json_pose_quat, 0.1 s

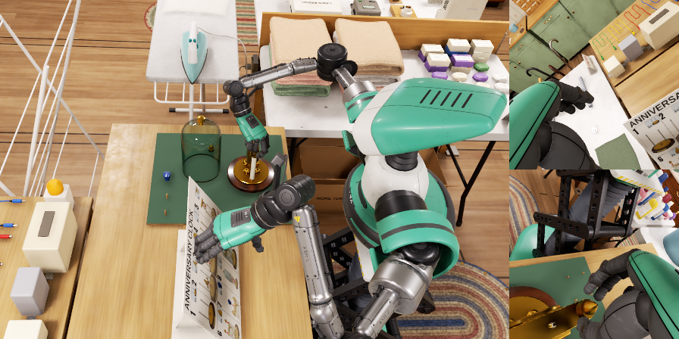R 338 -344 189, 1 1 -100, -68 73 0, 27, tips 15 26 124, 24 68 125, 6 68 125, -10 40 66, -22 39 59. L 436 240 492, 0 0 -100, -100 0 0, 96, tips 15 12 123, 21 -106 124, 4 -106 125, -13 -107 122, -28 -104 102. Base. Camera 473 801 1336, -8 -67 -73, -100 4 7
{"right": {"position": [0.338, -0.344, 0.189], "rotation": [0.006, -0.365, 0.931, 0.005], "gripper": 0.027, "thumb": [0.015, 0.026, 0.124], "index": [0.024, 0.068, 0.125], "middle": [0.006, 0.068, 0.125], "ring": [-0.010, 0.040, 0.066], "little": [-0.022, 0.039, 0.059]}, "left": {"position": [0.436, 0.240, 0.492], "rotation": [0.001, -0.707, 0.707, -0.002], "gripper": 0.096, "thumb": [0.015, 0.012, 0.123], "index": [0.021, -0.106, 0.124], "middle": [0.004, -0.106, 0.125], "ring": [-0.013, -0.107, 0.122], "little": [-0.028, -0.104, 0.102]}, "base": [0.000, 0.000, 0.000]}

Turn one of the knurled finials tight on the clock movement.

{"right": {"position": [0.338, -0.344, 0.188], "rotation": [0.004, -0.579, 0.815, 0.001], "thumb": [0.015, 0.025, 0.124], "middle": [0.007, 0.069, 0.125]}}
